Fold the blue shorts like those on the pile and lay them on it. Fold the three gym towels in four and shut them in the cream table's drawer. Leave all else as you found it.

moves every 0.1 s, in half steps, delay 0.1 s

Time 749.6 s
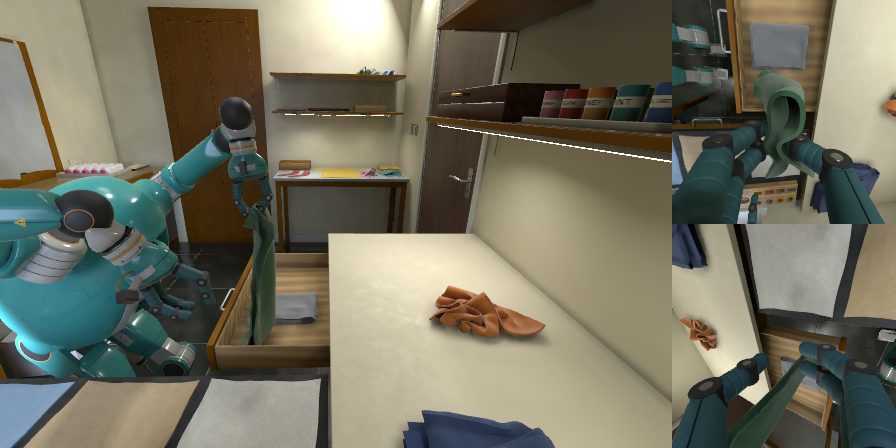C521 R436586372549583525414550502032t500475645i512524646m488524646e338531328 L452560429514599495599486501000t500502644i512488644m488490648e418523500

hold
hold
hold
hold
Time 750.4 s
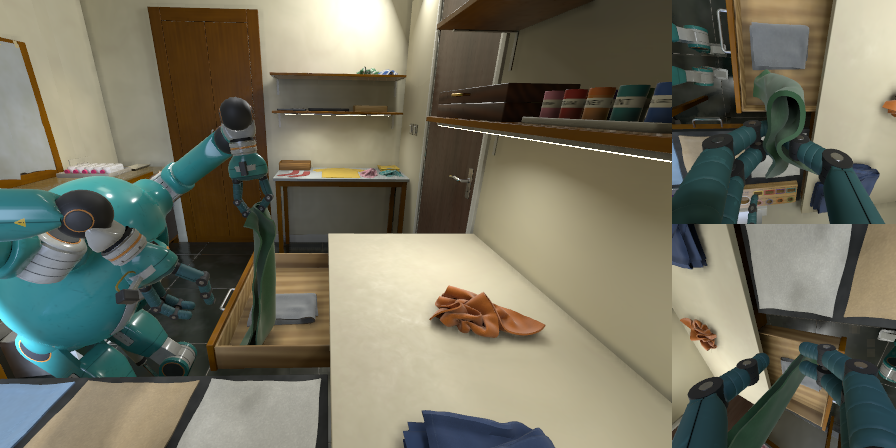C521 R436586372549583525414550502032t500475645i512524646m488524646e338531328 L452560429514599495599486501000t500502644i512488644m488490648e418523499

hold
hold
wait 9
L510498502
L518498502
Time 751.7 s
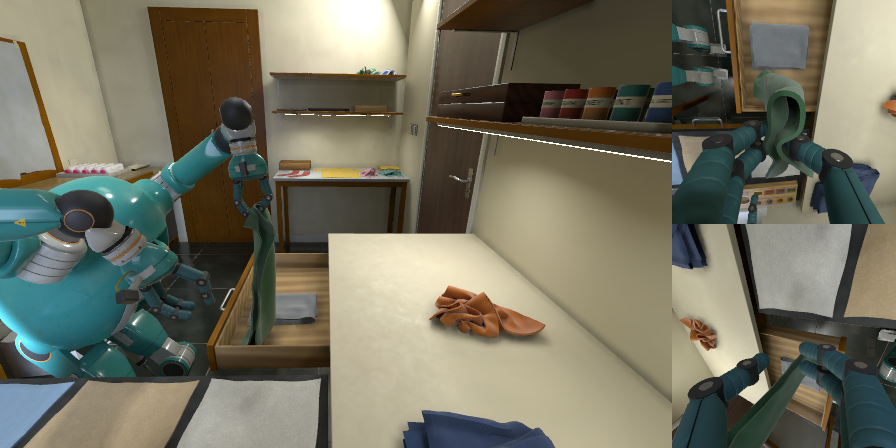C521 R436586372549583525414550502032t500475645i512524646m488524646e338531328 L452560429514599495599486501000t500502644i512488644m488490648e418523499

L522498502500500498500
L522498500
L522498500
L522498500500500498500
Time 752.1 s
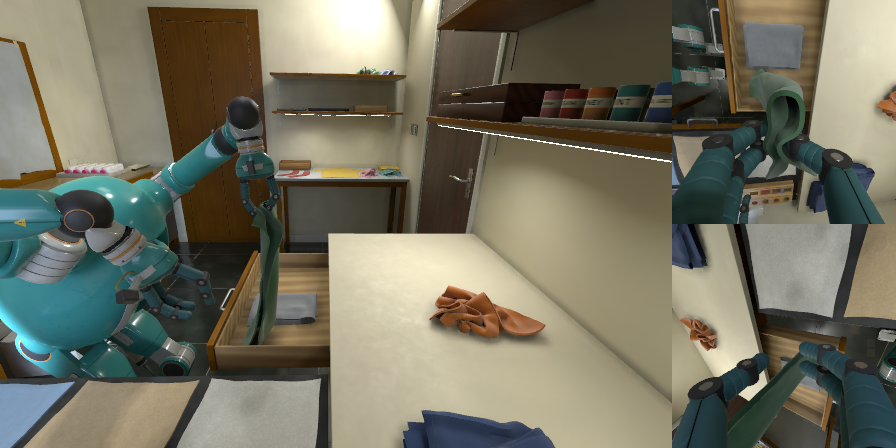C521 R436586372549583525414550502032t500475645i512524646m488524646e338531328 L457560429515599495599485501000t500502644i512488644m488490648e418524498

L522500502
L522504502500498498500
L522506500
L522504500500500498500e498500486
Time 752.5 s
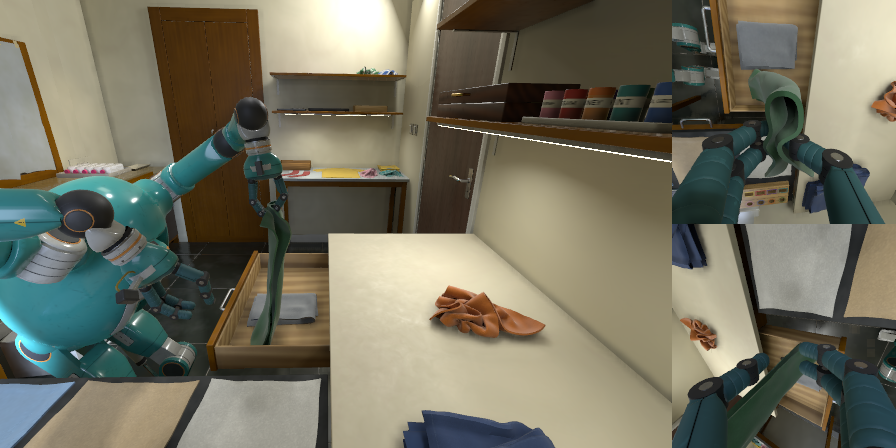C521 R436586372549583525414550502032t500475645i512524646m488524646e338531328 L461560429516599495599484502000t500502644i512488644m488490648e419526496

L522504502
L522504502500500498500
L522506500
L522506500
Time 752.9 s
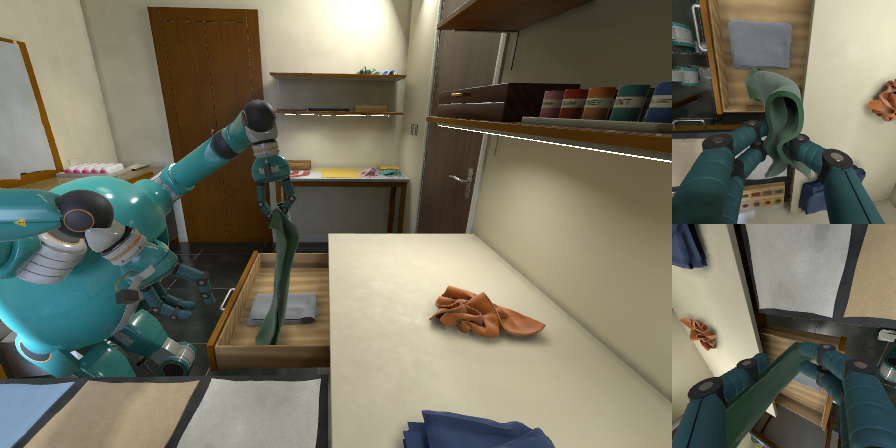C521 R436586372549583525414550502032t500475645i512524646m488524646e338531328 L466561429517598495599483502000t500502644i512488644m488490648e419527493

L524512502500500498500
L526520502
L526522500500500498500
L526522500
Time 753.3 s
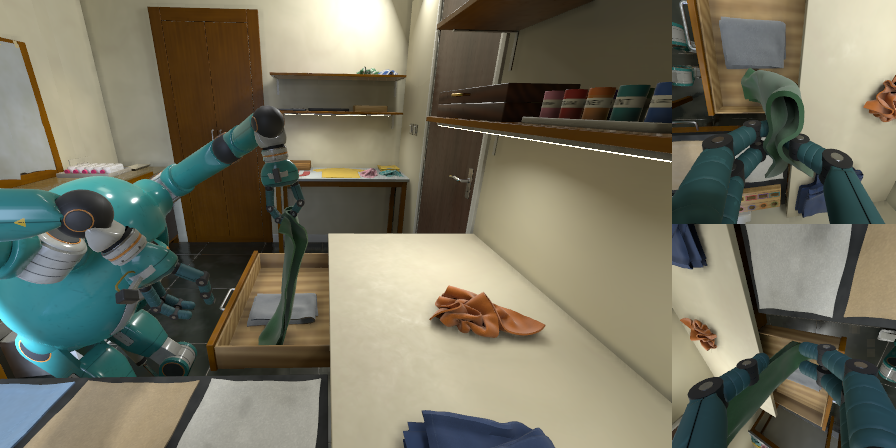C521 R436586372549583525414550502032t500475645i512524646m488524646e338531328 L472565430518598495598482501000t500502644i512488644m488490648e419530490

L526522502
L524522502500500498500
L514512500
L506504500
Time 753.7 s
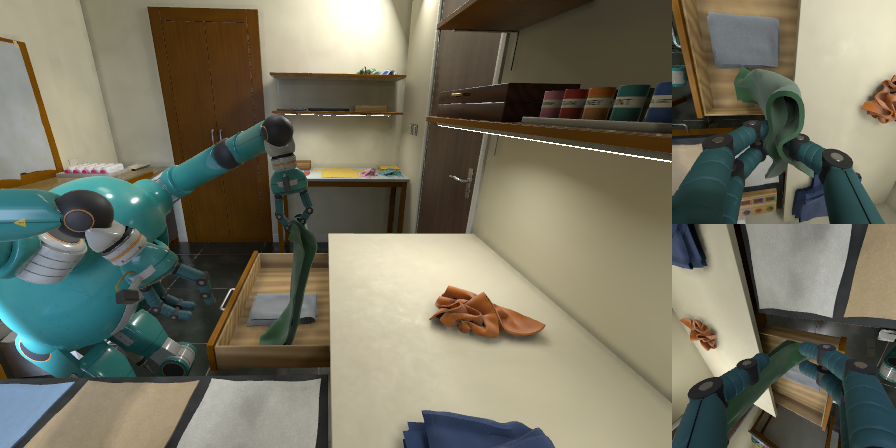C521 R436586372549583525414550502032t500475645i512524646m488524646e338531328 L478569430519598495598481501000t500502644i512488644m488490648e420534488

hold
hold
hold
hold
